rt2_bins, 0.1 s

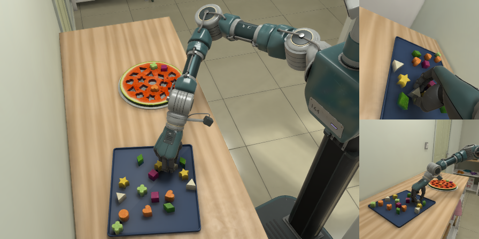R 487 -200 35, 0 0 -100, 78 62 0, 14, tips 15 32 124, 24 60 126, 7 62 125, -10 41 58, -21 41 53. Base. Camera 803 465 1067, -31 -60 -74, -89 46 0

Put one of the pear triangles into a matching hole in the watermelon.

0 128 127 135 128 128 128 255 129 129 127 128 128 128 127 128 127 128 129 127 128 128 128 128 128 128
